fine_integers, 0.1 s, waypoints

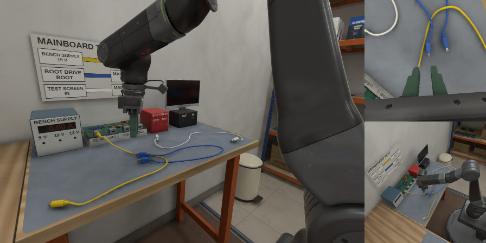R 563 109 84, 2 4 -100, -86 50 0, 19. Base. Camera 68 310 263, 75 -61 -26, -62 -78 3
56255,10854,8446,-15486,26903,337,1890,0,0,0

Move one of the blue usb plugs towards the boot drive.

54859,9907,7157,-17326,26039,215,1890,25,39,0
